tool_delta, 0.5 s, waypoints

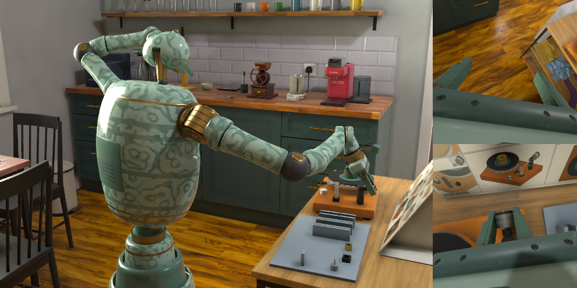R 530 624 1573, 48 86 -18, -35 0 -94, 29. L -136 283 2144, 62 73 28, 41 1 -91, 110. Base. Camera 724, 0 28 96, 100 1 0

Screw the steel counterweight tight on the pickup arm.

R500498498443500463497 L499499500500500500500 B500500500
